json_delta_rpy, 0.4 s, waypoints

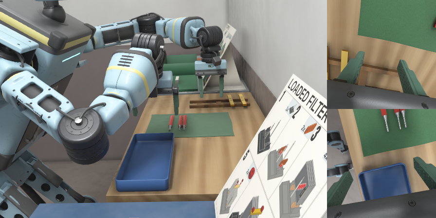R 448 -111 99, -1 35 -94, 100 0 -1, 110. L 615 197 67, 1 0 -100, -100 -2 -1, 60. Base. Camera 598 -1193 413, -11 96 -27, 99 10 -6

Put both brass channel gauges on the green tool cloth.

{"right": {"position": {"x": 0.2, "y": -0.1, "z": -0.3}}, "left": {"position": {"x": 81.9, "y": 77.8, "z": 5.1}, "rotation": {"roll": 0.2, "pitch": -0.6, "yaw": 0.1}, "grip": 0.68}}
